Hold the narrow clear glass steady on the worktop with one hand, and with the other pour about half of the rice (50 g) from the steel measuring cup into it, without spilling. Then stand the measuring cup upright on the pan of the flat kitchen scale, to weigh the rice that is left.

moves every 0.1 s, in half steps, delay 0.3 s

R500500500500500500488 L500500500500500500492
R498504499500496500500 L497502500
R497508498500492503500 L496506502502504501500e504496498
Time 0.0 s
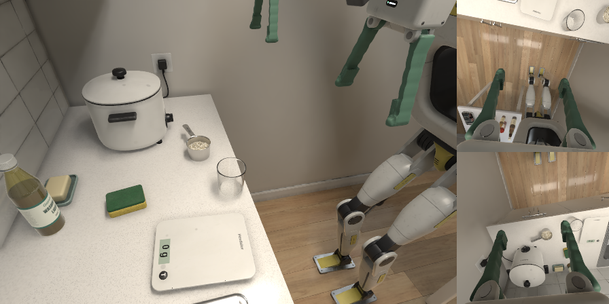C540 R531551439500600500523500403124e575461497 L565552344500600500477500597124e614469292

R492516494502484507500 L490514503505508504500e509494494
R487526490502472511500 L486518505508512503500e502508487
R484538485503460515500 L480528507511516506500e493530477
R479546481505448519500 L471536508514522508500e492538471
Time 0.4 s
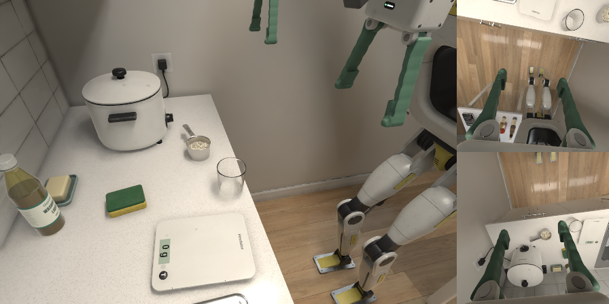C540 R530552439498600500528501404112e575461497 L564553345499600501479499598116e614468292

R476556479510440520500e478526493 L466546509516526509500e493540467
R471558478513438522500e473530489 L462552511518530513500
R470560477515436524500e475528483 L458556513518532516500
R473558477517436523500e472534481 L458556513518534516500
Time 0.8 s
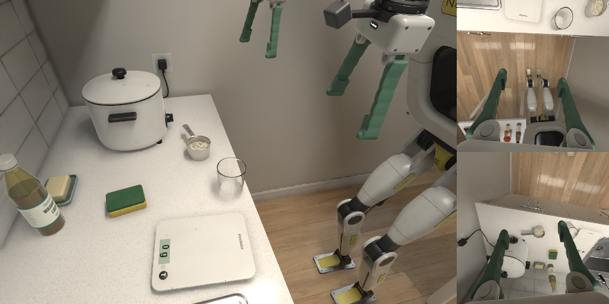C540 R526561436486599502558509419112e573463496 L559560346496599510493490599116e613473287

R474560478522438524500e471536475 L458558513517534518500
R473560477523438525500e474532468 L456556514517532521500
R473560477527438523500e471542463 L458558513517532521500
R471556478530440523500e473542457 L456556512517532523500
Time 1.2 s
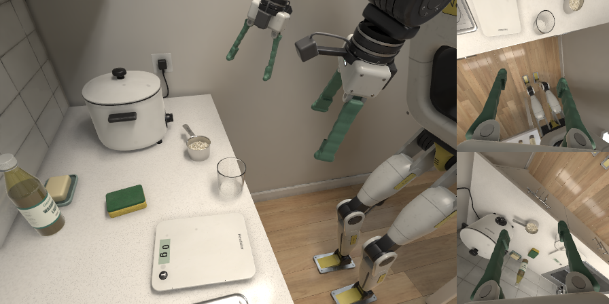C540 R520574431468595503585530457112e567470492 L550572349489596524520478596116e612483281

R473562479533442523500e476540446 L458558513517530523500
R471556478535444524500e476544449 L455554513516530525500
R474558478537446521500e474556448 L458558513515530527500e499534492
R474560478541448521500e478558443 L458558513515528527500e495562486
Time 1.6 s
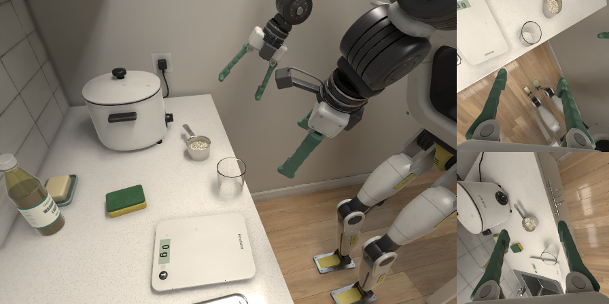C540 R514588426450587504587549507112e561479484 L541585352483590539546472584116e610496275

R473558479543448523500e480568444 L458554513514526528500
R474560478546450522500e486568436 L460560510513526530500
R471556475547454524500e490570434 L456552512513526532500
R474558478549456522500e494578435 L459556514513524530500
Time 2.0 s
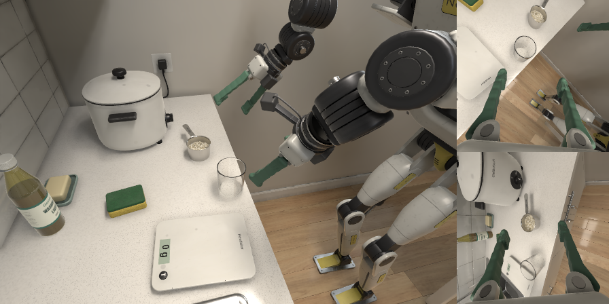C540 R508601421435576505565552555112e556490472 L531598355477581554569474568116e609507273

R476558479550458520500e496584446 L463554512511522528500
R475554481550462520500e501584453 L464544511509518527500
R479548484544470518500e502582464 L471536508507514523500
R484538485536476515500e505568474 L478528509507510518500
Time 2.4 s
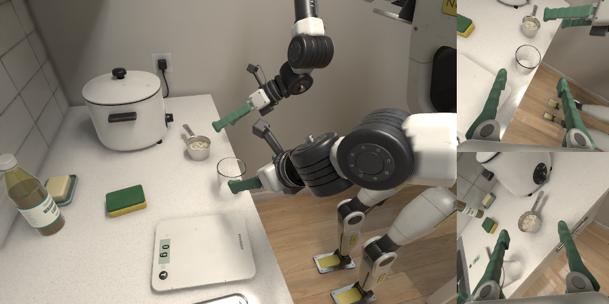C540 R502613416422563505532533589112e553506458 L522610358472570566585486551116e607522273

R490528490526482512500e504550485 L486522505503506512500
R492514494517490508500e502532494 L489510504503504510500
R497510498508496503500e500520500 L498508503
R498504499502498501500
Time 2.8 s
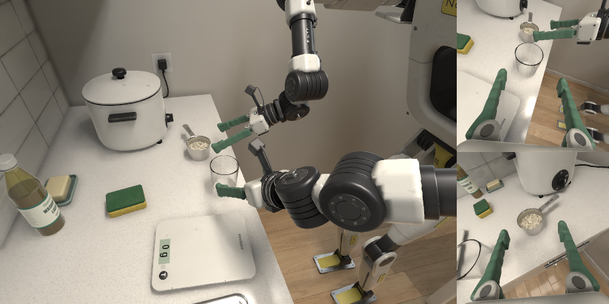C540 R498623412414551505509505599112e553522450 L516617360469562572591497541116e605532276

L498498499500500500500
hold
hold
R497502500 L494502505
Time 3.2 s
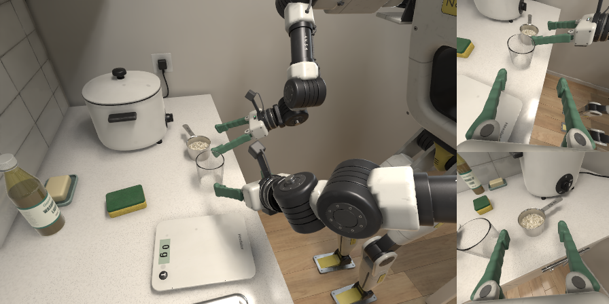C540 R497625411413548505505500600112e554527449 L515618360468560573592500540116e605534277

R490506500e496508512 L483506512
R479512501e495518524 L462512527
R468520503e494522528 L440518542
R459524504e495522526 L432522554
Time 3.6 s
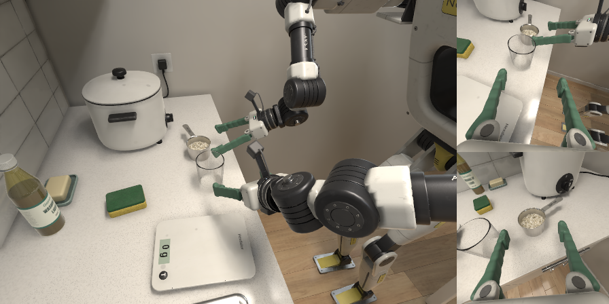C540 R497625411413548505505500600112e554527450 L514619361468560573592500540116e604535278

R456528504498500499500e496524525 L435528556
R456524502e499522522 L446532554
R459522501500500500500e499522517 L463538555
R469520501e499520514 L476538547
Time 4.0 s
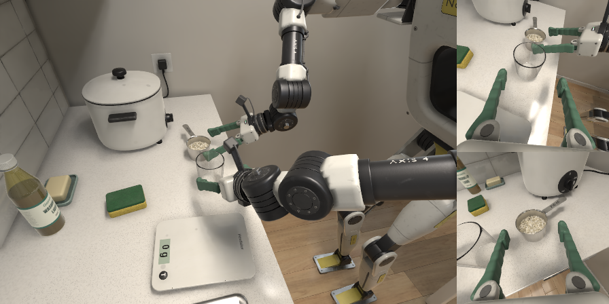C540 R489630412413549505506500600112e553532454 L502623370469560574592499540116e596540291

R479512501e499514514 L485528533
R488504499 L489514517
hold
hold
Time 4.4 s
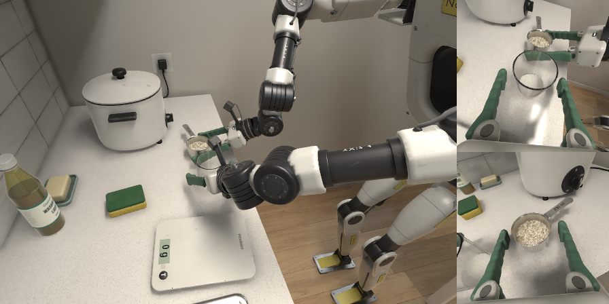C540 R481634412413549506507500600112e553537458 L494631381469560574592499540116e590548311

R500500500500500500460 L501498498499500502460
R499500502500500500460 L500500500500500500460
R500500500500500500460 L500500500500500500460
R500500500500500500460 L500500500500500500460
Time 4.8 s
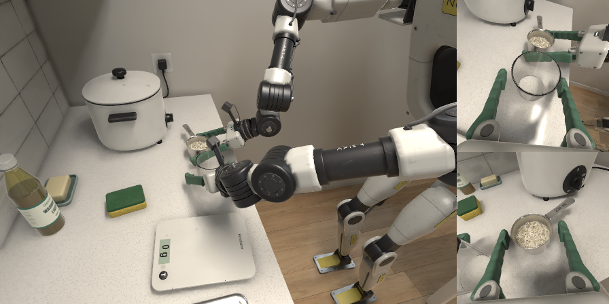C540 R480635412413549506506500600112e553538459 L494632382468560573592500540116e590550315

R500500500500500500460 L500498500500500500464
R500500500500500500470
hold
hold
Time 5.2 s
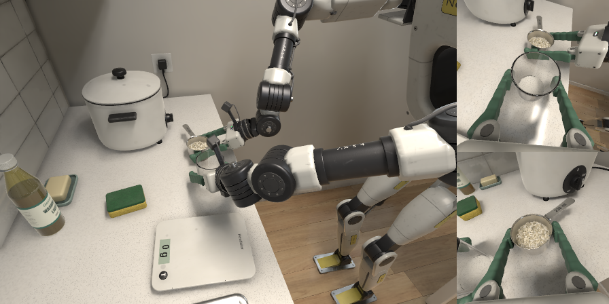C540 R480635412413549506506500600078e553538459 L494632382468560573592500540083e590550314

hold
L500500500500500500490
hold
hold
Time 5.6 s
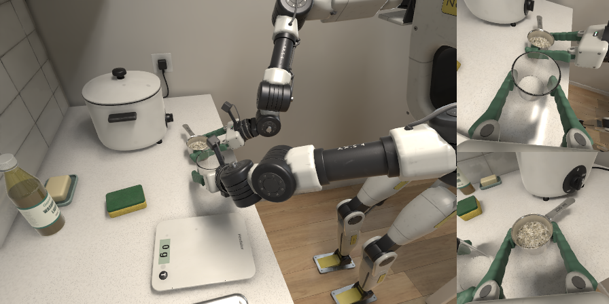C540 R480635412413549506506500600076e553538459 L494632382468560573592500540074e590550314

R500490500 L501492498
R500476500e493492522 L508484496
R500454497502496497500e491478536 L527484485
R502444494506490495500 L547492475
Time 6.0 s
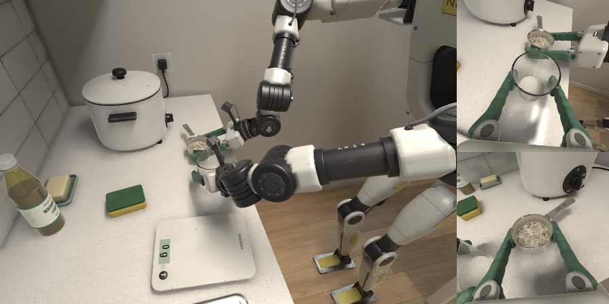C540 R480635412413549506506500600076e553538459 L494632382468560573592500540074e590550314

R505454486510482490500e492448527 L549490472
R508480483517474485500e494460531 L544498476
R505490484517470485500e495470534 L527506485
R503492482517470485500e496476535 L511510496
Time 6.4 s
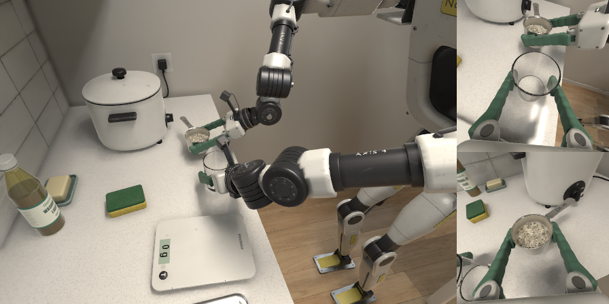C540 R480625411414551502501497600076e551533464 L500629378468560573591500540074e592546303

R503494482517470485500e498474529 L503512500
R505490481515468487500e499474527 L500508500
R507490480514468488500e499482532
R507492480514468488500 L503502500
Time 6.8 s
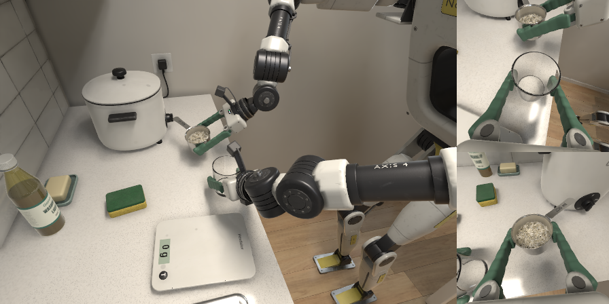C540 R481623407421561492478485596076e550526471 L505631376468560573592500540074e595545295

R506490482513466490500e500480520
R505490484513466490500e501490528
R505492484511466488500e501490521
R506492482510466490500e502484511
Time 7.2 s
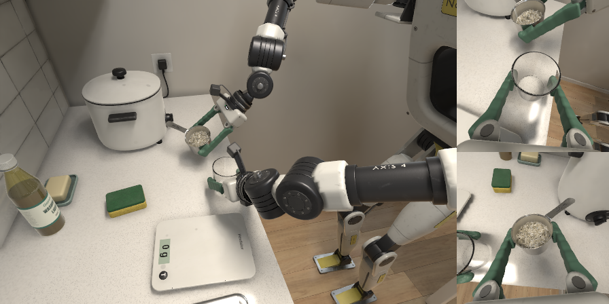C540 R483621403431570481454477586076e549521476 L506632376468560573592500540074e595546296

R505490481510466493500
R506492482509464494500
R505490484508464493500
R505490484506464495500e500502513
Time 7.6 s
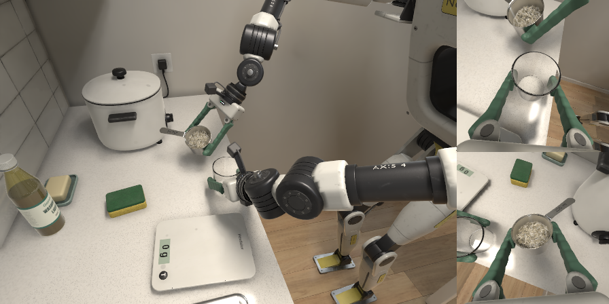C540 R484619399443577471432475568076e550518481 L506632376468560573592500540074e595546296

R506490482506464495500e500506510
R508492483505464496500
R505488481504464498500
R506490482502464497500
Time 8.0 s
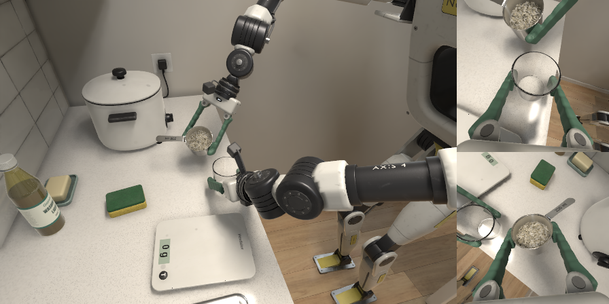C540 R485618395456581462415474545076e550516482 L506632376468560573592500540074e595546296

R506490482502464497500
R506490482501464498500
R506490482500464500500
R506490482498462499500e498512486
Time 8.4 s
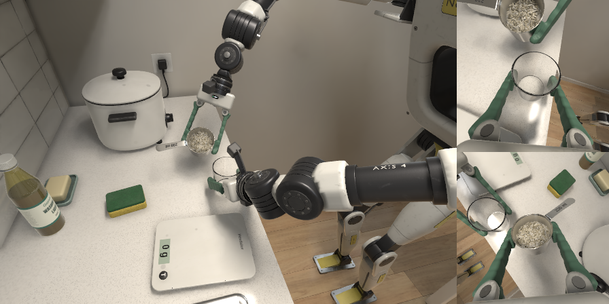C540 R486616391470583453405476519076e550515481 L506632376468560573592500540074e595546296

R506490482497462500500e498516483
R506492482497464500500
R505488484494464501500
R508490483494464501500
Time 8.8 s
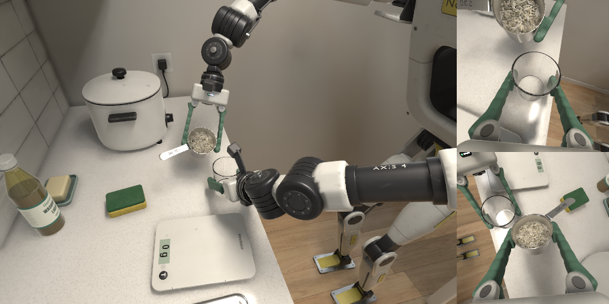C540 R488614387485583447403477491076e550516478 L506632376468560573592500540074e595546296

R505490484493464502500
R506490482494466505500
R508490486503478515500
R511490488513490525500e502460501
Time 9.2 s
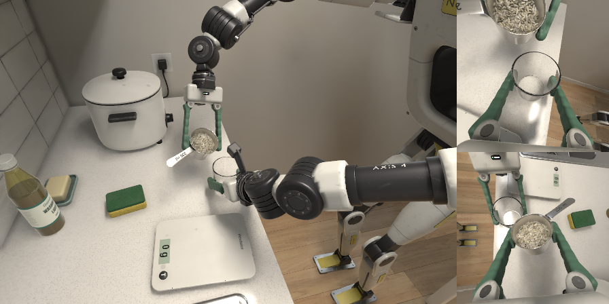C540 R489611383500581441410475465076e550518472 L506632376468560573592500540074e595546296

R512488491518498529500e502454504
R512492494518500526500e504460501
R508492496513500520500e503472500
R504496498508500513500e500488503
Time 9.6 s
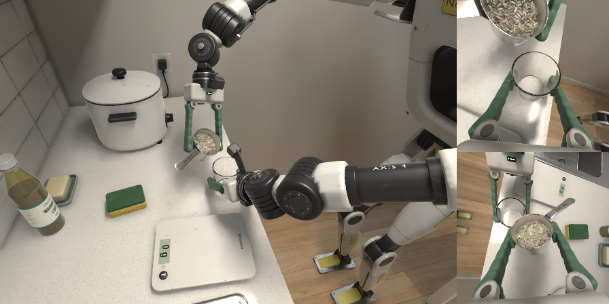C540 R491610380498584445420466451076e550516468 L506632376468560573592500540074e595546296

R503498500
R500496500502500501500
R500498500
hold
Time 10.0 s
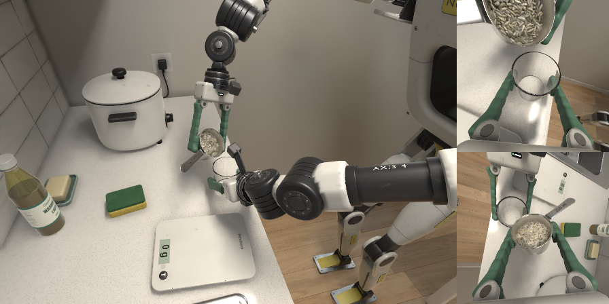C540 R493609379486587452425459448076e551510469 L506632376468560573592500540074e595546296

hold
hold
hold
hold
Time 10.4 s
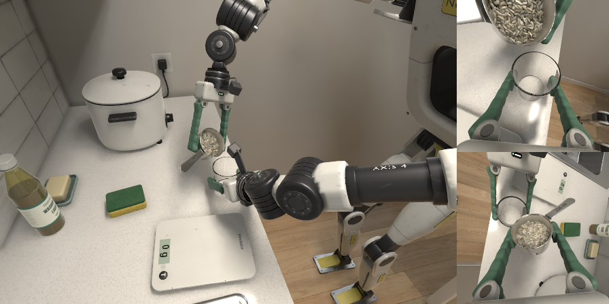C540 R493608379486587453425460448076e551509469 L506632376468560573592500540074e595546296

hold
hold
hold
hold
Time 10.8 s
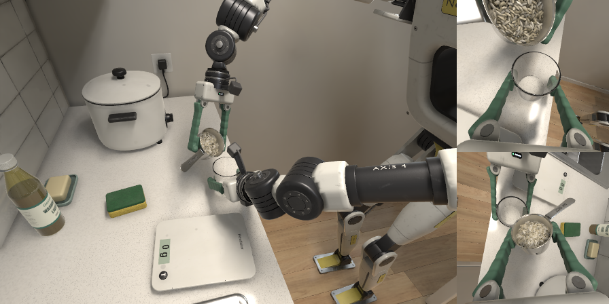C540 R493608379486587453425460448076e551509469 L506632376468560573592500540074e595546296

hold
hold
R500498500504498505500
R501498498506498512500
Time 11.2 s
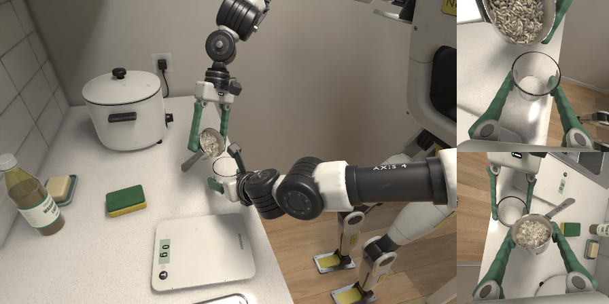C540 R493608379486587453425460448076e551509469 L506632376468560573592500540074e595546296

R505498496511500518500
R505496496515500524500
R505494496518500526500
R505496496516500525500e505486476
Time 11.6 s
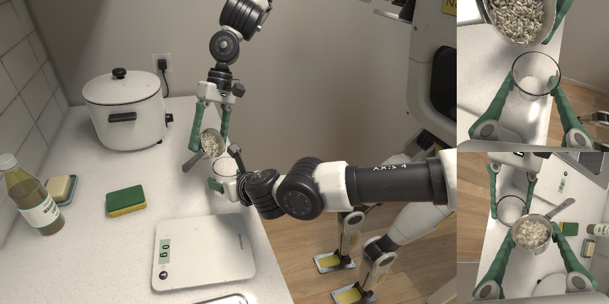C540 R493608379481588456428457446076e551508468 L506632376468560573592500540074e595546296

R505496496515500524500
R504498498514500521500e504498478
R504496498511500518500
R504498498509500514500e502502487
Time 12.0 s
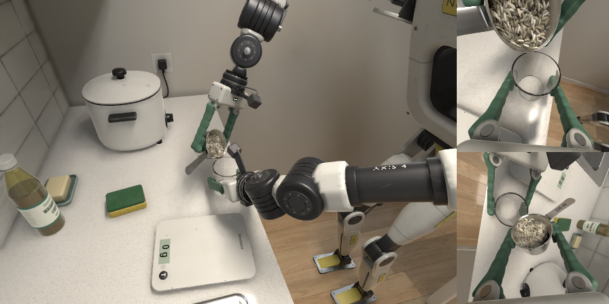C540 R494607378464587466436451441076e553503464 L506632376468560573592500540074e595546296

R503498500508500513500
R501498498508500513500e501506486
R501496498509500512500
R505498496509500512500
